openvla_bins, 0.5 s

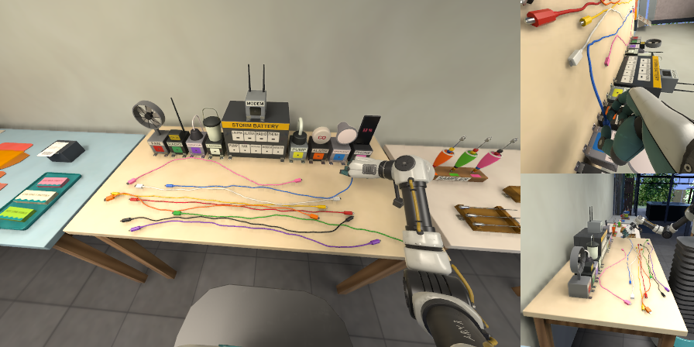R 364 -11 710, 7 -8 99, -100 -5 6, 2, tips 18 34 106, 19 57 108, 6 45 62, -10 44 55, -22 42 50. Base. Camera 582, -1 -68 -74

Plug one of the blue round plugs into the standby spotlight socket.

127 128 127 128 128 128 0 128 128 128 128 128 128 128 128 128 128 128 128 128 128 128 128 128 128
